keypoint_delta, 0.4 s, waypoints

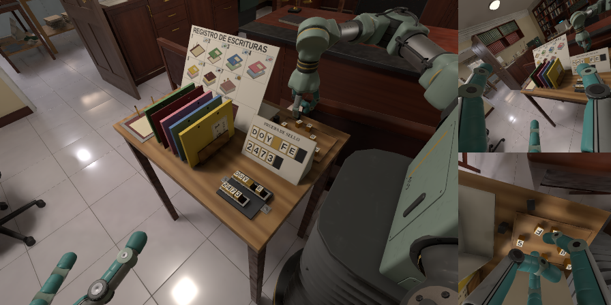R 199 479 624, -1 100 0, 52 1 -86, 35, tips 0 29 102, 21 12 147, -21 12 147. L -205 236 98, 6 7 100, 100 3 -7, 142, tips 0 82 147, 71 -41 147, -71 -41 147. Camera 1411, -6 73 68, 100 8 0

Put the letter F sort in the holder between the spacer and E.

R503548507502501504504500495t500500500i501500501m500500500 L500500500
